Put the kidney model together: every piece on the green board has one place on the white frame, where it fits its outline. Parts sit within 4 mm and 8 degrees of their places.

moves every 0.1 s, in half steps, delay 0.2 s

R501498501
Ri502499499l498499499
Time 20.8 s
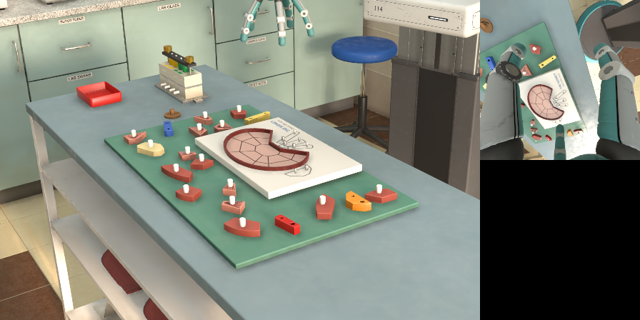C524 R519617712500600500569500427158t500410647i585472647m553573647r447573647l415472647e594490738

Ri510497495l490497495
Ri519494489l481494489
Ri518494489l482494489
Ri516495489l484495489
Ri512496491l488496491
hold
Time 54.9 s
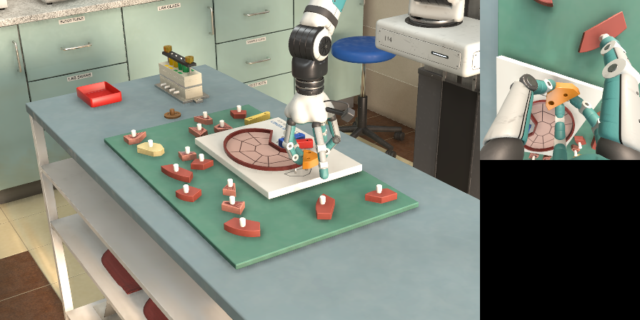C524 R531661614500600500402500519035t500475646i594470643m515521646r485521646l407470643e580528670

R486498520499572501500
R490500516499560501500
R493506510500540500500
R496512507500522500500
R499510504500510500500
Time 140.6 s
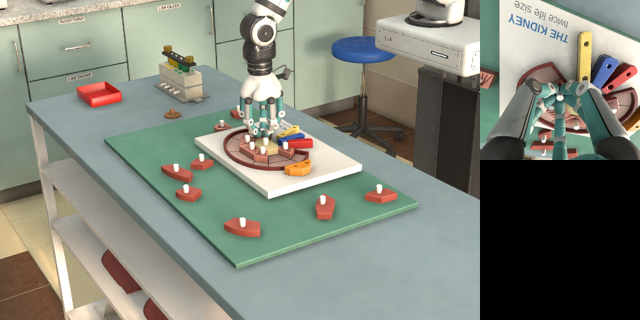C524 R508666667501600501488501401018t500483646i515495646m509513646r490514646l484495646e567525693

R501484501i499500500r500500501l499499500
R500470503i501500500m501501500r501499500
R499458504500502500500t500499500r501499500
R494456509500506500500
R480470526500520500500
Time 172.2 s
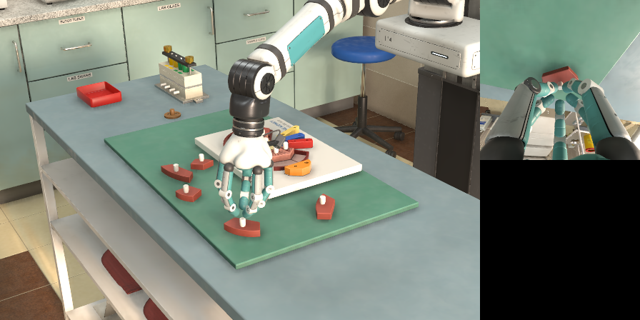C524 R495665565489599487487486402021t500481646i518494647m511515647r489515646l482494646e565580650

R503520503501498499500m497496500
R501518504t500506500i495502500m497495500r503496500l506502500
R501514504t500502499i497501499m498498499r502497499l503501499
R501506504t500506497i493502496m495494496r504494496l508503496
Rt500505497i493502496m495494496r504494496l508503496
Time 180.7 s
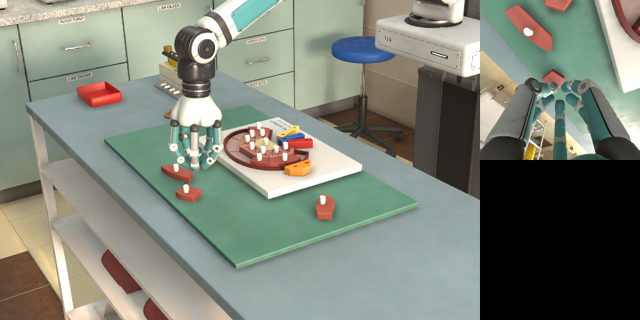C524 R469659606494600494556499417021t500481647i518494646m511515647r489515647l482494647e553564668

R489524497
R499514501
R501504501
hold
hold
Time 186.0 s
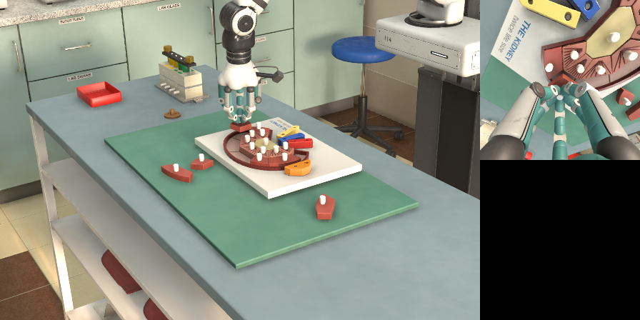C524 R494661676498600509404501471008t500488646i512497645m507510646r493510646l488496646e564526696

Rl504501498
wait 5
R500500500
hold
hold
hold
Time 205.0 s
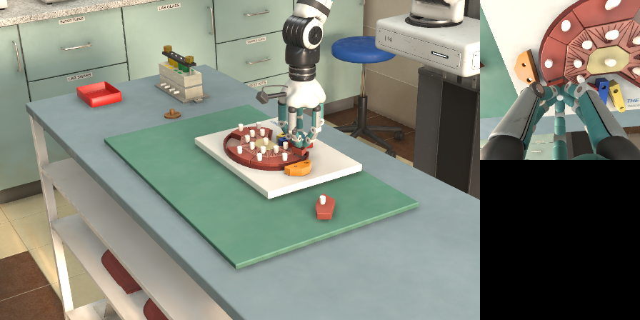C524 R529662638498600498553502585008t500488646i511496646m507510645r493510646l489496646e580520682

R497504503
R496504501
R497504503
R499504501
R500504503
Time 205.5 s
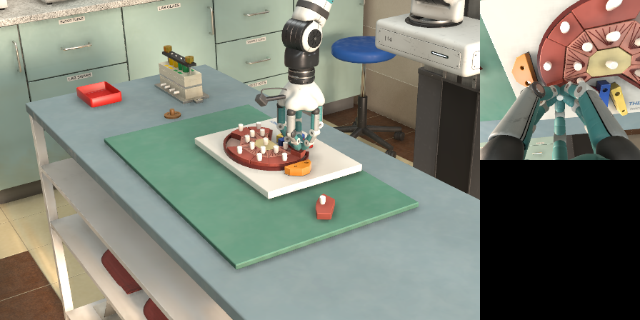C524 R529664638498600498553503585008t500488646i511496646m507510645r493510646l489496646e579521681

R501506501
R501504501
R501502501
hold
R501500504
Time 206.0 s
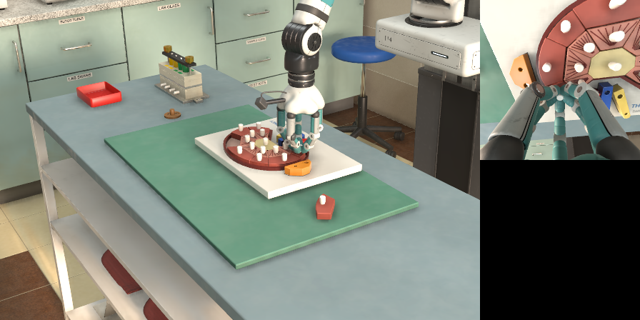C524 R529665638498600498553503585008t500488646i511496646m507510645r493510646l489496646e578522680

hold
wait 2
R501500501t500502499i497501499m499498499r502497499l503501499
Rt500499500i499500500m500499500r500499500l501500500
Ri501500500m500501500r500501500l499500500
R500498503m500501500
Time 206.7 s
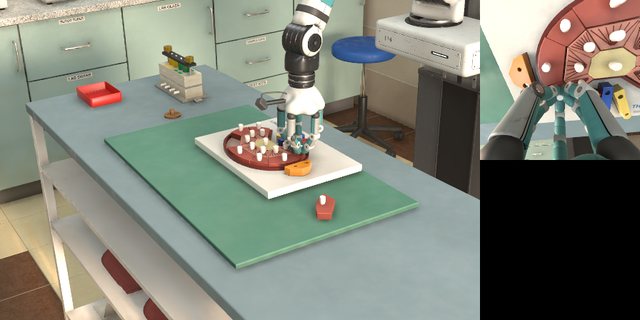C524 R529666638498600498553503585008t500488646i512496646m508510645r493510646l488496646e578523680

Rt500499499i501500499m501501499r499501499l499500499
Rt500499500i501500500m501501500l499500500
Rt500496500i504499500m502503500r497503500l496499500
hold
R500488503t500496500l496499500
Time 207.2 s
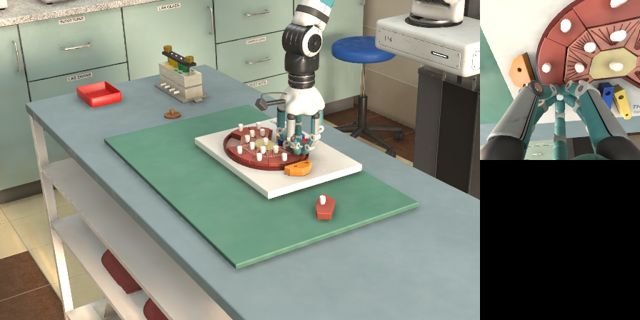C524 R529666638498600498553503585012t500486646i513496646m509511645r492511646l487496646e578523680

R500476503i502499500r499502500
R501464501500498500500m501502501r499502501
R503456497
R504464479500492500500t500500501
R507480453500482500500
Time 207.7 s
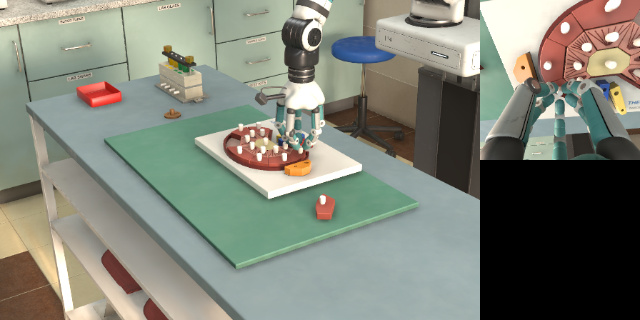C524 R529662638497600498553503585020t500481646i517495646m510514646r489514646l483495646e580520682

R511494421501468499500i501500500
R515498394501458499500
R517498377501452499500
R517498371501450499500
R517502377500452500500
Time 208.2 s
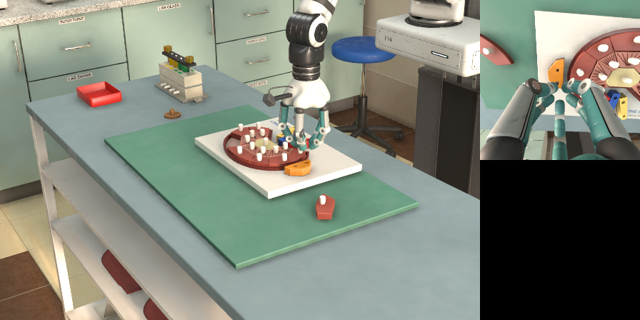C524 R531657621498600499532502595021t500481647i518494646m511515646r489515647l482495646e582523675

R516508390499456499500
R512518414499464499500
R508528443499476499500
R505528472499488499500
R501522493
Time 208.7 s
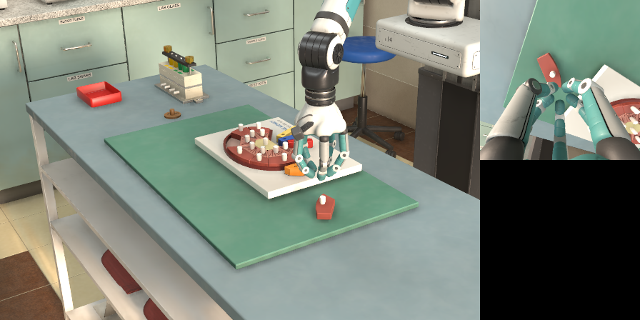C524 R535659589500600500490500600021t500481647i518494646m511515646r489515647l482495646e582538658

R500512503499500501500
hold
R500500503
hold
hold
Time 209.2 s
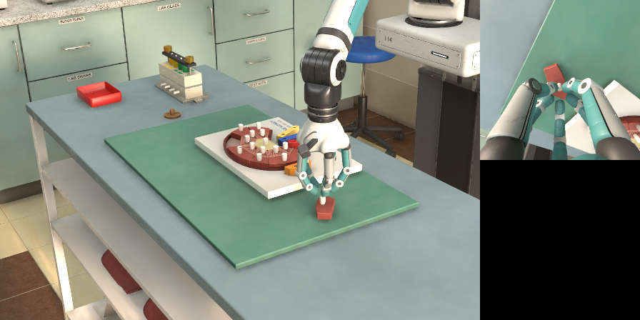C524 R536665585500600500485500599021t500481647i518494646m511515646r489515647l482495646e581542655

hold
R501504501
R501512501t500503499i499500500m499499500r502498499l501500500
R501518501t500506499i496501500m497496500r503496499l504501500
R501520501t500505500r503496500
R501518501t500504500i496501500m497496500r503497500l504501500
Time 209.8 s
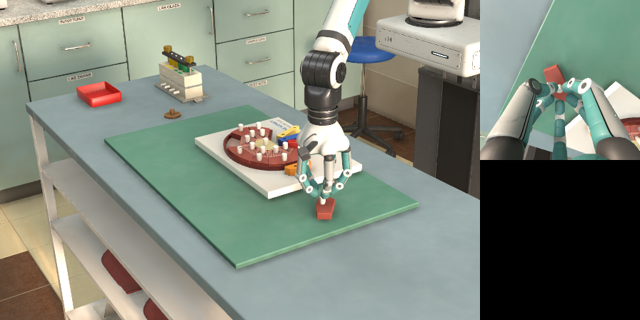C524 R536667585500600500485500599021t500482647i518494646m511515647r489515647l482495646e581544654

R500512503i496501500m498497500r502497500l504501500
R500506503i498501499m499498499r501498499l502501499
R500502503t500504498i494502497m496494496r504495497l506502497
Rt500505497i494502496r504494496l506502496
hold
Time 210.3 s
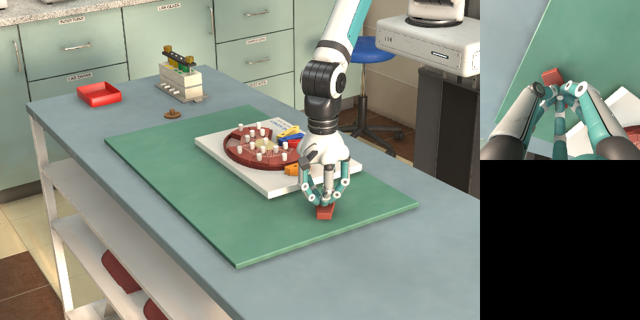C524 R536671585500600500485500599010t500487647i513496646m508511647r492511647l487496647e580546653

Rt500503498i498501499m498497498r502497498l503501498
hold
R500496503
R500484503
R500468503
R500450506
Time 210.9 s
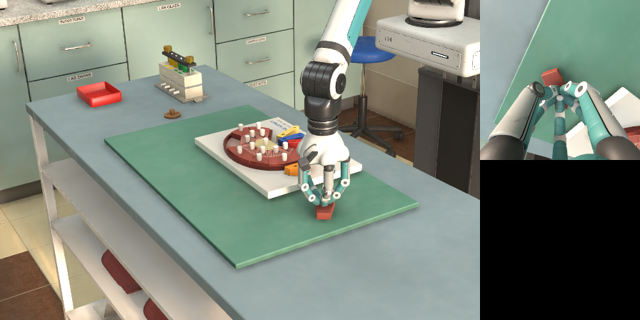C524 R536671585500600500485500599009t500488646i512496645m507510646r493510646l488496646e580546653

R497438511
R487438527500498500500
R472450545
R457470572500496500500i497501498m497497498r503497498
R444486594500494500500t500504498i496501497m496496497r503496497l504501498
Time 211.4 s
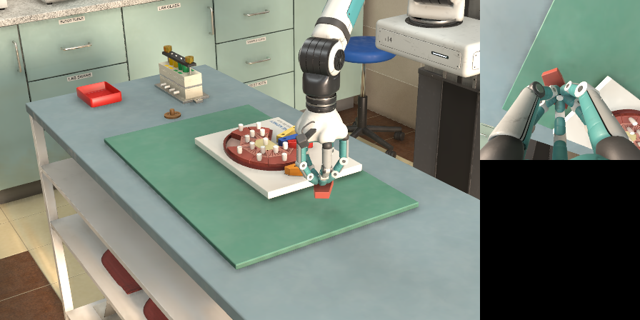C524 R534659587500600500484500599009t500488646i512496645m507510646r493510646l488496646e582538658

R437496604500494500500t500503499i497500498m497497498r502497498l503500499
R434498607500496500500
R434498609500496500500i498500499
R433498611501494499500m498498498l503501498
R433498611503494500500
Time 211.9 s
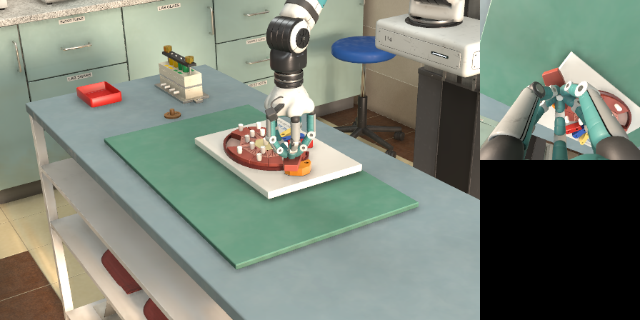C524 R519655612500600499480501598009t500488646i512496645m507510646r492510646l488496646e576530671

R434498609501494501500
R434498609501494501500
R436498608500494500500
R439498600500494500500
R446498590
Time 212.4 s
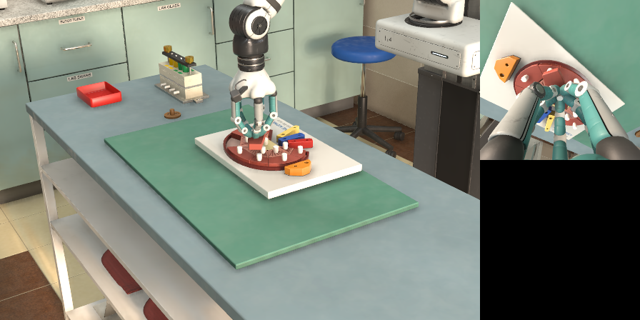C524 R500655642500600500475500597009t500488646i512496645m507510646r492510646l488496646e568528684

R462502567501498501500
R476508544501498501500
R489518520
R496526507
R501524501
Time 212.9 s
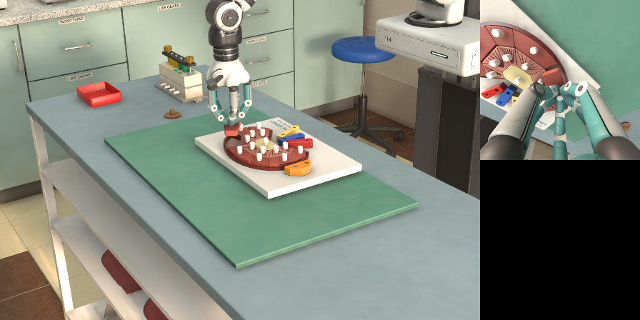C524 R488656662500600500471500596009t500488646i512496645m507510646r492510646l488496646e561530693

R501518501
hold
R501500501t500504498i498501499m499498499
hold
hold
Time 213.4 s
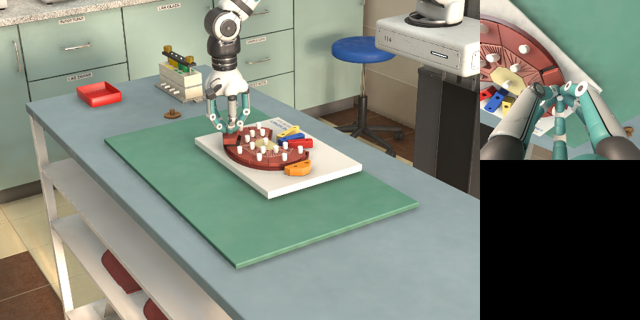C524 R487662663500600500471500596009t500488646i512496645m507510646r492510646l488496646e559533692

hold
R504498499496496499500
R504498496494494497500
R501500499496496499500
R501502501
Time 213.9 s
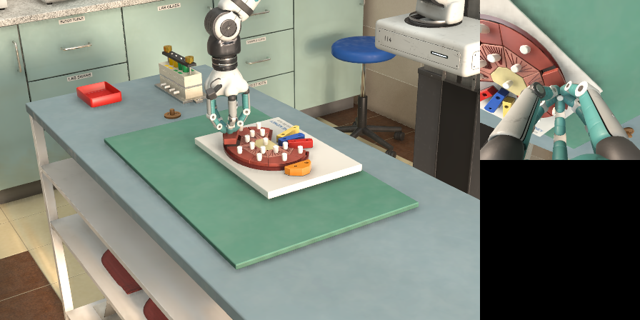C524 R487662663501600499470501595009t500488646i512496645m508510646r493510646l488496646e559533692

R503504503
R501506501
R504506501
R507504501
R508502500
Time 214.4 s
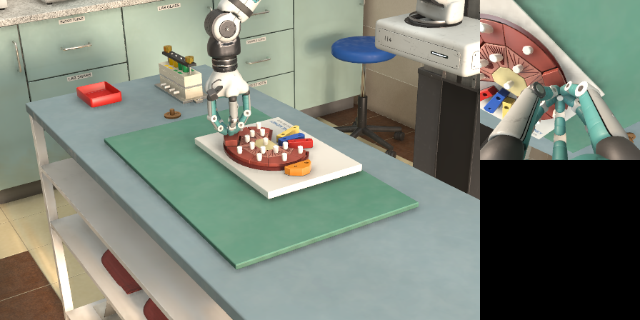C524 R487663662501600497469503595009t500488646i512496645m508510646r493510646l488496646e558533693

R507502501
R504504501
R501506501
R500506503
R500504503
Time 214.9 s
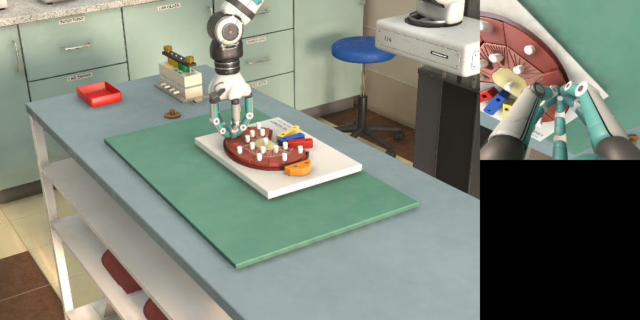C524 R489665662501600497469503595009t500488646i512496645m508510646r493510646l488496646e558533692

R500502503
hold
hold
R501498501
hold
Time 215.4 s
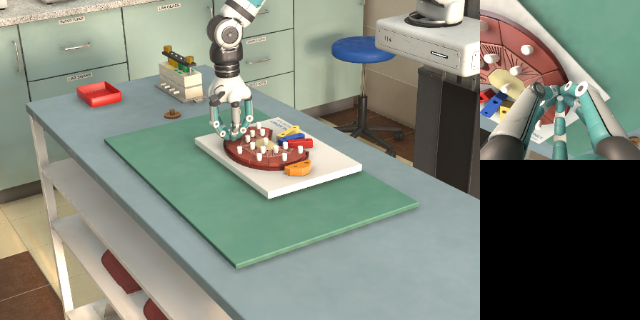C524 R489666662501600497469503595009t500488646i512496645m508510646r493510646l488496646e558534692

hold
R501500501t500502499i499500500m499499500r501499499l501500500
Rt500501500i499500500m500499500r500499500l501500500
R501500501t500499500i501500500m500501500r500501500l499500500
Rm501501500r499501500
Rt500499500i502500500l499499500
Rt500498500i502499500m501502500r499501500l498499500
Rt500496500i504499500m503504500r497504500l496499500
R501498501i502499500m504505500l498499500
R501484501i501500500r497504500
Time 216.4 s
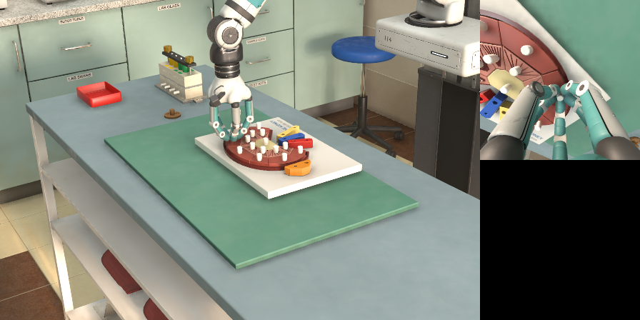C524 R489667662501600497469503595012t500486646i514496645m508512646r492512646l486495646e558534692

R500466503i499500500m501502500r499501500
R500440506t500498500i501500500m500500501l499500500
R502418513499502499500t500497500i502499501r500500501l498500501
R499406533500506500500t500494500i506498501m502503501r497503501l494498501
R498404557501512499500t500492500i509497501m504506500r495506501l491497501
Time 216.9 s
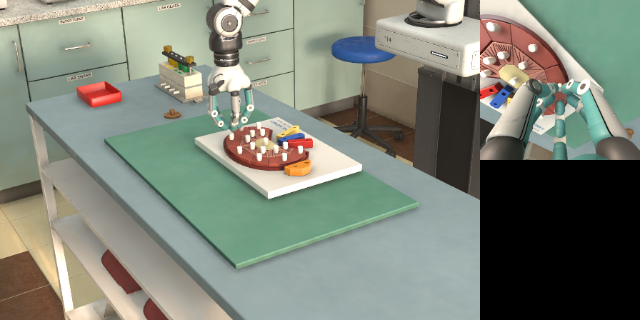C524 R489657663501600497469503595021t500482646i516495645m511516646r489515646l484495646e560531693

R498414585501518499500t500490500i511496501m506508500r494509500l489497500
R498432608503522500500t500489500i512496500m507509500r493510500l488496500
R495460622503524500500t500489500i512496500m507510500r493510500l488496500
R495484624503524500500t500490500i510497500m506509500r494509500l490497500
R495496613503522500500
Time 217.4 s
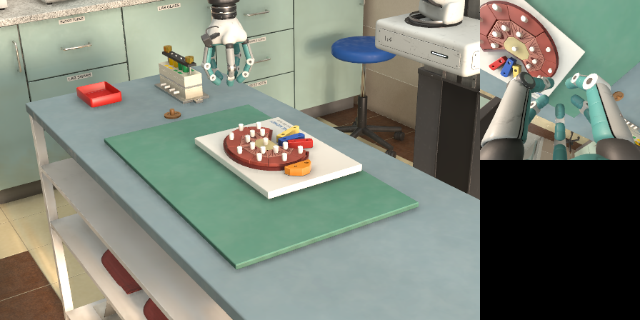C524 R488635684501600498484502599044t500469646i529491646m518524646r482524646l471491646e571519704

R498498596503520500500
R499500569503514500500m501501500
R500498542501508501500
R502498521501504501500
hold
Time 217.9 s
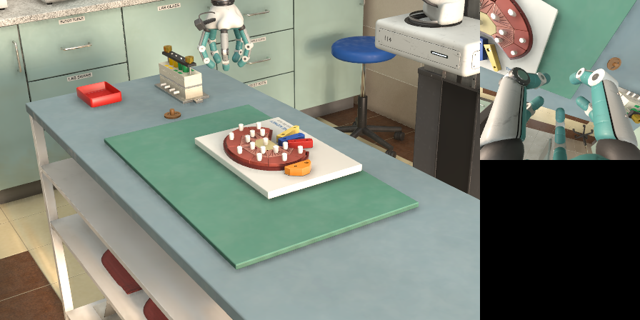C524 R487634709501600499501501600062t500461646i537488646m522531646r477532646l463488646e572516715

hold
hold
hold
hold
hold
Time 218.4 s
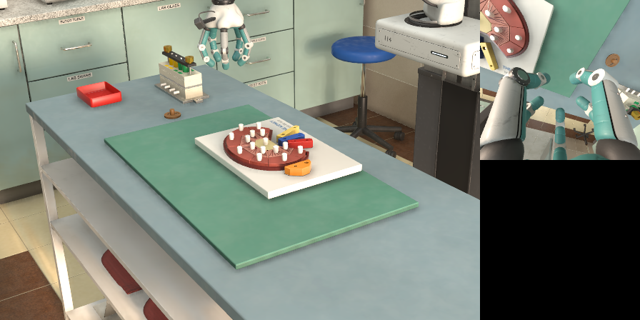C524 R487634711500600500502500600062t500461646i537488646m523531646r477532646l463488647e572516715

hold
hold
hold
hold
hold
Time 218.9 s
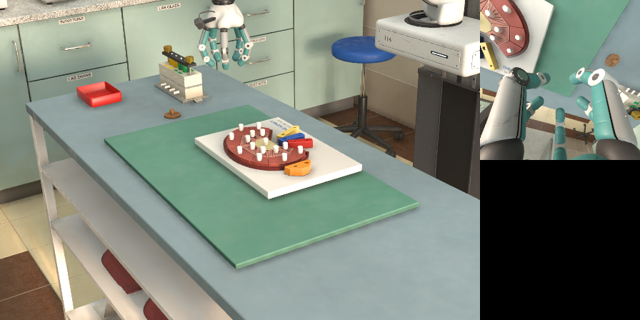C524 R487634711500600500502500600062t500461646i537488646m523531646r477532646l463488647e572516715

done
